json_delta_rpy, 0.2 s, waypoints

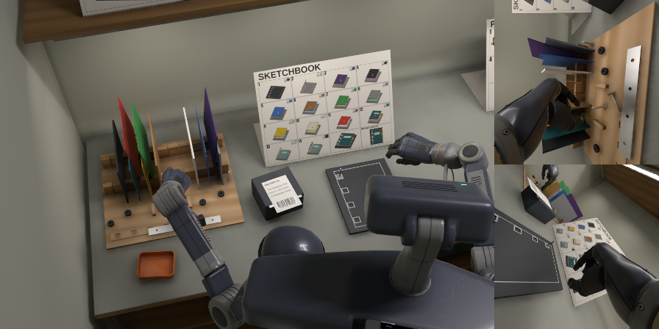R 668 9 97, 38 41 -83, 3 89 46, 9, tips 15 30 124, 15 64 126, 6 44 74, -10 40 66, -21 39 60. L 415 619 90, 15 56 -82, -97 26 0, 7, tips 15 -31 124, 15 -63 125, 7 -43 74, -10 -40 66, -21 -39 59. Base. Camera -486 124 1422, 61 18 -77, 23 -97 -4

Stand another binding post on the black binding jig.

{"right": {"position": {"x": 0.1, "y": -0.5, "z": -0.1}, "rotation": {"roll": 0.0, "pitch": 0.0, "yaw": -0.3}, "thumb": {"thumb_x": 0.0, "thumb_y": 0.4, "thumb_z": 0.1}, "index": {"index_x": 0.3, "index_y": 0.1, "index_z": 0.2}, "middle": {"middle_x": 0.0, "middle_y": -0.1, "middle_z": -0.9}, "ring": {"ring_x": 0.0, "ring_y": 0.1, "ring_z": -1.3}, "little": {"little_x": 0.2, "little_y": 0.0, "little_z": 0.1}}, "left": {"position": {"x": -0.2, "y": -0.2, "z": -19.2}, "rotation": {"roll": -0.1, "pitch": 0.1, "yaw": 0.0}, "grip": 0.08, "thumb": {"thumb_x": 0.2, "thumb_y": -0.2, "thumb_z": 0.1}, "index": {"index_x": -0.1, "index_y": 0.8, "index_z": -0.1}, "middle": {"middle_x": -0.1, "middle_y": -0.2, "middle_z": -0.4}, "ring": {"ring_x": 0.0, "ring_y": 0.1, "ring_z": 0.0}, "little": {"little_x": 0.1, "little_y": -0.3, "little_z": -0.3}}, "base": {"forward": -0.1, "left": -0.2, "turn_left": 0.0}}
